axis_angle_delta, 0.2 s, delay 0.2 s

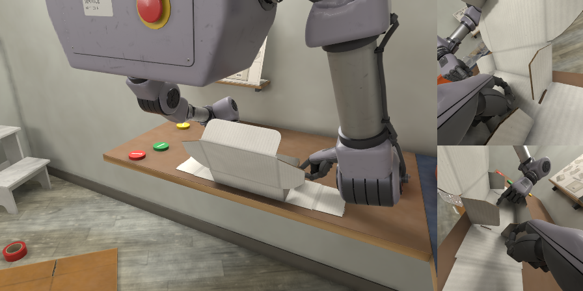R 462 -199 857, 0 0 -100, 35 94 0, 0, tips 33 78 94, 26 108 122, 5 40 64, -11 37 58, -27 36 54. L 462 65 829, -2 -2 -100, 48 88 -2, 0, tips 33 -78 95, 26 -110 121, 5 -40 64, -11 -38 59, -27 -36 54. Base. Camera -383 -290 1350, 81 42 -42, 46 -89 2

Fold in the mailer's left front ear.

right position: -0.5 4.8 -0.5; rotation: -0.01 0.00 -1.00 16.2; thumb: 0.0 0.1 0.0; index: 0.0 0.2 -0.1; ring: 0.0 0.0 0.1; little: 0.0 0.0 0.0
left position: 0.0 0.2 -0.7; rotation: 0.79 -0.59 0.17 2.3; thumb: 0.0 0.0 0.0; index: -0.1 1.4 0.4; middle: 0.0 0.0 0.0; ring: 0.0 0.0 0.0; little: 0.0 0.0 0.0
